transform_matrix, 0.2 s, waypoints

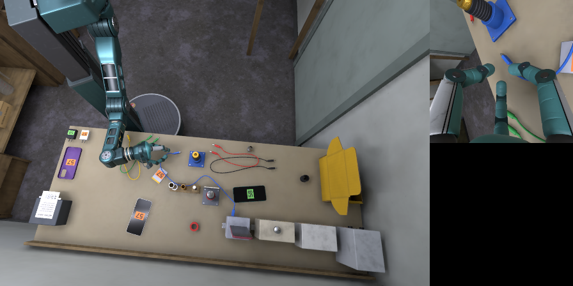R 97 -520 72, 73 -10 -68, -67 10 -73, 26, tips 0 -21 153, 19 11 153, -18 11 153. Base. Camera 199 -856 1072, 13 27 -95, 91 -40 1
matrix: -0.145 -0.671 0.727 0.097 -0.989 0.101 -0.104 -0.520 -0.004 -0.734 -0.679 0.072; gripper: 0.026; thumb: 0.000 -0.021 0.153; index: 0.019 0.011 0.153; middle: -0.018 0.011 0.153
base: 0.000 0.000 0.000

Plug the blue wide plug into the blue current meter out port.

matrix: -0.146 -0.673 0.725 0.099 -0.989 0.101 -0.105 -0.520 -0.002 -0.732 -0.681 0.063; thumb: 0.000 -0.022 0.153
